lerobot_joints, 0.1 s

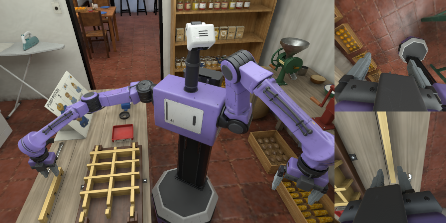R joints 77 56 108 65 -62 -114 8, 586 -456 92, -1 0 -100, 61 -79 0, 36. L joints 168 -14 -54 116 43 -82 -37, 314 477 299, 0 0 -100, 0 -100 0, 94. Torso joints 707. Base. Camera 806 292 898, -69 -38 -62, -48 88 0
{"right_j1.pos": 76.8, "right_j2.pos": 56.2, "right_j3.pos": 107.7, "right_j4.pos": 65.3, "right_j5.pos": -61.6, "right_j6.pos": -114.4, "right_j7.pos": 8.0, "right_grip.pos": 39, "left_j1.pos": 168.1, "left_j2.pos": -13.9, "left_j3.pos": -54.5, "left_j4.pos": 115.9, "left_j5.pos": 42.6, "left_j6.pos": -82.1, "left_j7.pos": -37.1, "left_grip.pos": 100, "t1.pos": 706.7, "forward.pos": 0.0, "left.pos": 0.0, "turn_left.pos": 0.0}

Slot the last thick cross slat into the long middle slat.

{"right_j1.pos": 75.8, "right_j2.pos": 56.4, "right_j3.pos": 107.6, "right_j4.pos": 65.5, "right_j5.pos": -63.0, "right_j6.pos": -112.2, "right_j7.pos": 8.7, "right_grip.pos": 39, "left_j1.pos": 168.1, "left_j2.pos": -13.9, "left_j3.pos": -54.5, "left_j4.pos": 115.9, "left_j5.pos": 42.6, "left_j6.pos": -82.1, "left_j7.pos": -37.1, "left_grip.pos": 100, "t1.pos": 706.4, "forward.pos": 0.2, "left.pos": 0.0, "turn_left.pos": 0.0}
